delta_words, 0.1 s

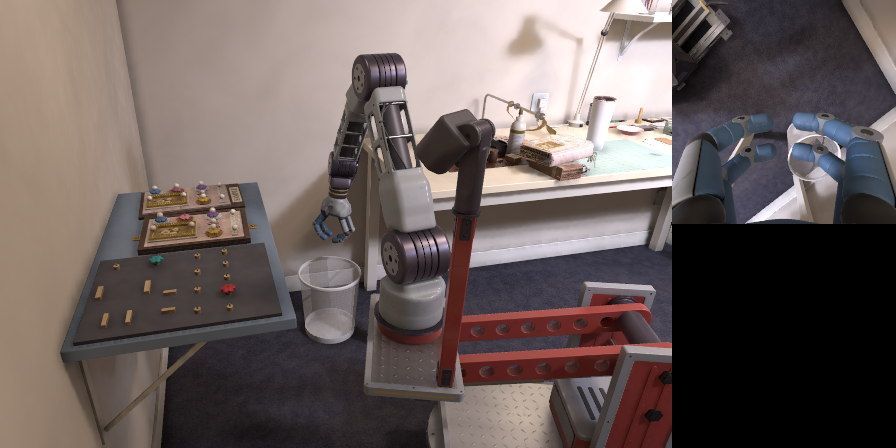R -12 759 1425, -12 99 -8, -89 -8 45, 18, tips 18 -17 131, 18 17 131, -18 16 130, -18 -16 130. Base. Camera 1382, 0 44 90, 100 0 0

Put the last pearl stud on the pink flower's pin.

R right 1 down 20t500499500i500500500m500500500r500500500 B500500500
